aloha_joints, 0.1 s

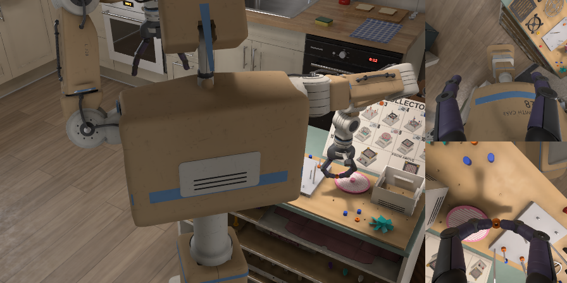R joints 73 82 -116 104 -49 -12 31, 223 -507 84, 0 0 -100, 22 97 0, 11, tips 0 -14 129, 0 14 129. L joints 158 2 -109 93 -70 67 -89, 274 72 558, 0 0 -100, 0 -100 0, 126, tips 0 75 146, 0 -74 147. Torso joints 701. Base. Camera -966 200 1148, 81 -18 -56, -23 -97 -2
[2.762, 0.037, -1.901, 1.620, -1.219, 1.175, -1.547, 1.00, 0.000, 0.075, 0.146, 0.000, -0.074, 0.147, 1.282, 1.423, -2.021, 1.812, -0.851, -0.203, 0.548, 0.09, 0.000, -0.014, 0.129, 0.000, 0.014, 0.129, 0.701, 0.000, 0.000, 0.000]

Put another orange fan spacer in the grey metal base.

[2.762, 0.037, -1.900, 1.620, -1.219, 1.175, -1.546, 1.00, 0.000, 0.075, 0.146, 0.000, -0.074, 0.147, 1.395, 1.390, -1.946, 1.887, -1.049, -0.191, 0.328, 0.00, 0.000, -0.012, 0.128, 0.000, 0.009, 0.127, 0.701, 0.000, 0.000, 0.000]
